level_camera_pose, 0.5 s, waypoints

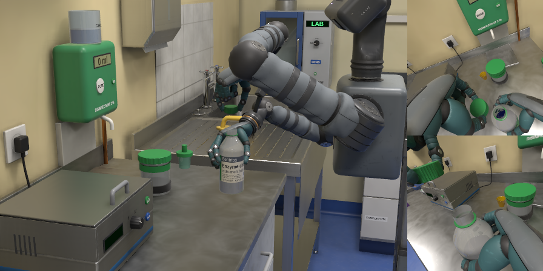R 74 449 1437, 3 62 -79, -100 -1 -5, 57, tips 15 12 124, 21 83 125, 4 85 125, -12 85 122, -28 81 110. L 70 296 1412, 0 98 18, 100 0 0, 16, tips 16 -26 124, 17 -69 126, 6 -45 63, -10 -43 56, -22 -42 51. Camera 568, 0 26 97, 100 1 0
R519612609503562421400499495057t500500500i500500500m500500500r500500500l500500500 L518574603500598518600500500016t500500500i500500500m500500500r500500500l500500500

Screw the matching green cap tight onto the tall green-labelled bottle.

R519612609503562421400499495042t501521497i500489499m500491499r500497500 L519574609496598517598500522001t502479494i502521494l501500500
